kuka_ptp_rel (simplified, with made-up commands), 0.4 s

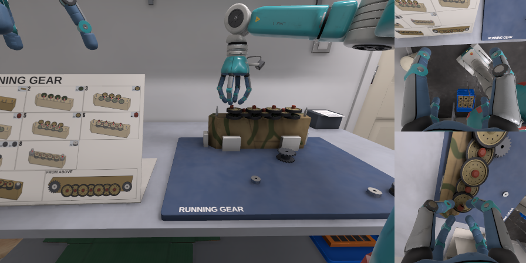R joints 47 81 -36 89 -91 97 88, 450 -503 985, 0 1 -100, -34 94 1, 32, tips 0 -23 123, 23 0 123, 0 23 123, -23 0 123. L joints 110 19 -71 75 -73 97 -10, 415 -52 1112, 0 0 -100, 0 -100 0, 126, tips 0 73 123, 73 0 123, 0 -73 123, -73 0 123. Torso joints 445. Base. Head -43 21. Camera 145 -63 1077, 68 -64 -36, -68 -73 0

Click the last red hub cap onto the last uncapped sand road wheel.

R: PTP_REL {A1 -0.40, A2 -0.50, A3 -0.51, A4 -0.17, A5 -0.51, A6 -0.70, A7 -10.71}
R: GRIP(32.3)
